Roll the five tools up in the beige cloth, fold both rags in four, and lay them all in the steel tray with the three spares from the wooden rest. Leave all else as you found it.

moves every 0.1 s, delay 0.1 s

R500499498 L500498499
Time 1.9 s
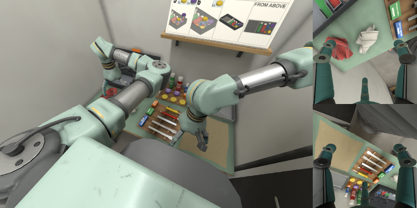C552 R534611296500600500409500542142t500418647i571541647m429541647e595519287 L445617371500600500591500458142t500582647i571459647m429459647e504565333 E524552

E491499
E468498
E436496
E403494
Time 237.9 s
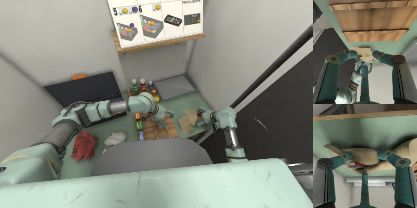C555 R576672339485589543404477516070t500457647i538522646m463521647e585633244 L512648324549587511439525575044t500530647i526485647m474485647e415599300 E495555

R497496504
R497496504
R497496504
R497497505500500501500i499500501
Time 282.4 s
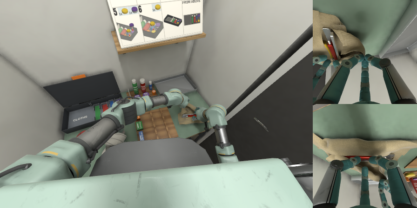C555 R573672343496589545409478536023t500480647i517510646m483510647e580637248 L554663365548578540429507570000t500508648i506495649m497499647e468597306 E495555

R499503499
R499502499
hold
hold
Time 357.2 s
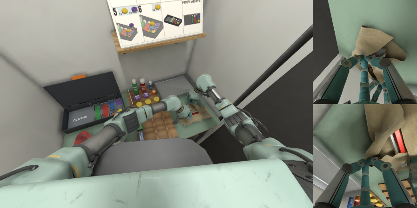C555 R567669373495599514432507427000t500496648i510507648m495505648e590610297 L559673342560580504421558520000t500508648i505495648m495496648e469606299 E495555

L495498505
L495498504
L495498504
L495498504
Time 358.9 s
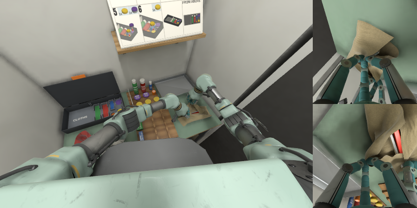C555 R567669373495599514432507427000t500496648i510507648m495505648e590610297 L557673345560580504421558520000t500508648i505495648m495496648e469605300 E495555

L495499502t500475484i472518476m530519475
L496499502t500485489i482513484m520513483
L497497501t500504497i502501495m498500495
L497495500t500518498i517492498m482491498
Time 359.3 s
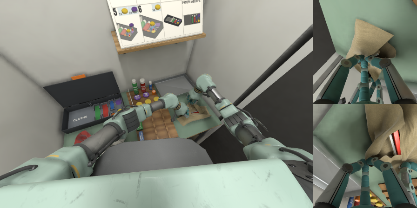C555 R567669373495599514432507427000t500496648i510507648m495505648e590610297 L556674346560580504421558520000t500508648i505495648m495496648e469605300 E495555

L495493500t500520499i520490499m479489499
L492492501t500518501m481489501
L490492501500499500500t500507501i509495501m491495501
L489491500498493500500t500501501e485498506
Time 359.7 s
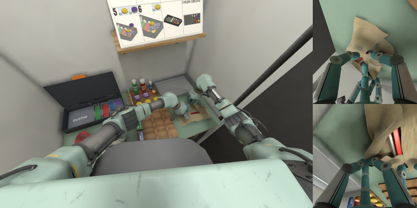C555 R567669373495599514432507427000t500496648i510507648m495505648e590610297 L554672347560580504421558520040t500529646i523487646m476486646e466604301 E495555

L489490499496487499500e481499506
L490491500494483499500m501500500
L492493500494481498500i499500500
L494495500494480499500
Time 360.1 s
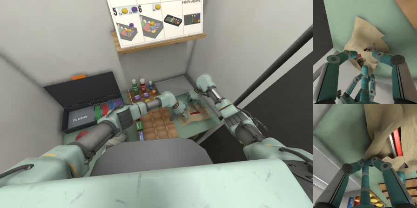C555 R567669373495599514432507427000t500496648i510507648m495505648e590610297 L552670348560580508420559509042t500528647i525486646m475486647e461604302 E495555

L495496499494480499500
L495496499493480499500
L495496500493481499500
L495496500493481498500
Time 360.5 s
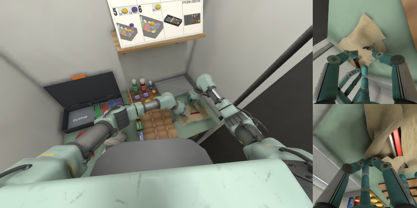C555 R567669373495599514432507427000t500496648i510507648m495505648e590610297 L550669348557580516421559484041t500528647i524486646m476485647e457605302 E495555

L494496500494480499500
L494496500494480499500
L494496500494480499500
L495496500494480499500
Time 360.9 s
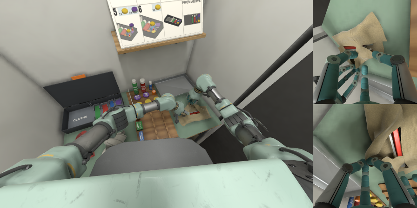C555 R567669373495599514432507427000t500496648i510507648m495505648e590610297 L548668349554581522427559465041t500528647i524486646m476485647e456607301 E495555

L495496500494482499500
L496497500496487499500
hold
L499498499
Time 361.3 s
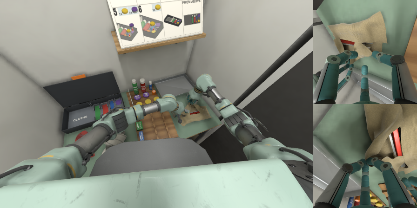C555 R567669373495599514432507427000t500496648i510507648m495505648e590610297 L547668350550582527436556448041t500528647i524486646m476485647e456608300 E495555

hold
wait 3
L500503499
L501509500
L502513501
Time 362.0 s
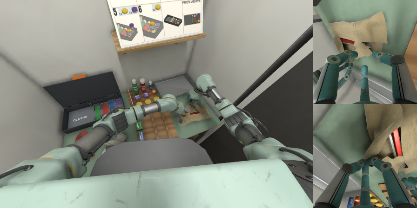C555 R567669373495599514432507427000t500496648i510507648m495505648e590610297 L547668350550582528438556446041t500528647i524486646m476485647e456609300 E495555

L503515502
L503513504
L504512504
L504507505
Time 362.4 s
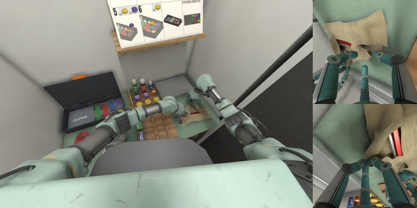C555 R567669373495599514432507427000t500496648i510507648m495505648e590610297 L548673351550582528438556446041t500528647i524486646m476485647e459609299 E495555

L505503505
L505500505
L505498506
L505498506
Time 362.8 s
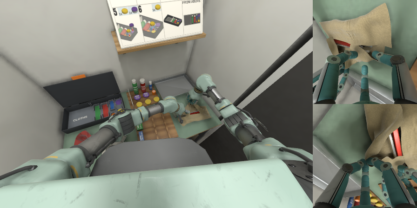C555 R567669373495599514432507427000t500496648i510507648m495505648e590610297 L550676353550582528438556446041t500528647i524486646m476485647e465608298 E495555

L505497505
L504496504
L504495502
L503494501
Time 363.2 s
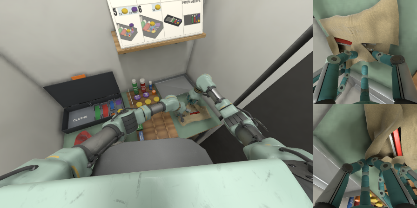C555 R567669373495599514432507427000t500496648i510507648m495505648e590610297 L552675355550582528438556446041t500528647i524486646m476485647e467607299 E495555

L503493500
L502491500
L502490500
L501488500
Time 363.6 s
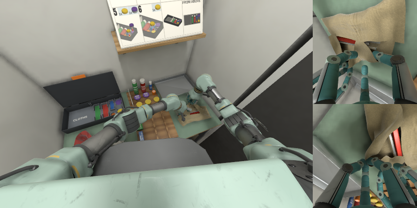C555 R567669373495599514432507427000t500496648i510507648m495505648e590610297 L553674356550582528438556446041t500528647i524486646m476485647e469606299 E495555

L501488500
L500487501
L500488501
L500488500
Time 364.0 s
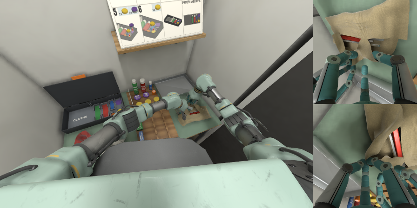C555 R567669373495599514432507427000t500496648i510507648m495505648e590610297 L554670357550582528438556446041t500528647i524486646m476485647e469605300 E495555

L501489500
L500491499
hold
hold
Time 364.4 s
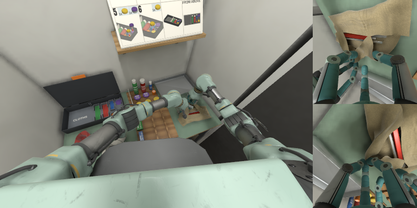C555 R567669373495599514432507427000t500496648i510507648m495505648e590610297 L554667357550582528438556446041t500528647i524486646m476485647e468603301 E495555

hold
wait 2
L502499498
L505501498t500495500i497502500m503502500
L507502496t500494500m504503500
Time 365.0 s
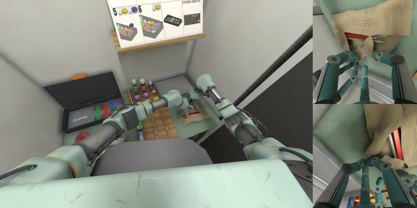C555 R567669373495599514432507427000t500496648i510507648m495505648e590610297 L555667358550582528438556446041t500528647i524486646m476486647e468603301 E495555

L507502494i497502500
L505501494t500494500i497502500m504503500
L503499494t500494500i497502500m504502500
L501498494t500494500i497502500m504502500
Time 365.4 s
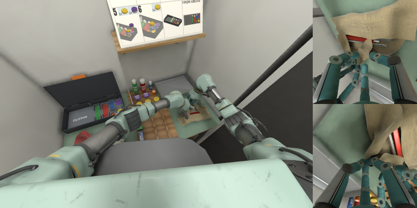C555 R567669373495599514432507427000t500496648i510507648m495505648e590610297 L557668356550582528438556446029t500521647i520488646m480489647e471603300 E495555

L500496494t500494500i497502500m504502500
L498496495t500494500i497502500m504503500
L497496496t500494500i496502501m504503500e498497503
L496496496t500494500i496502501m504503500
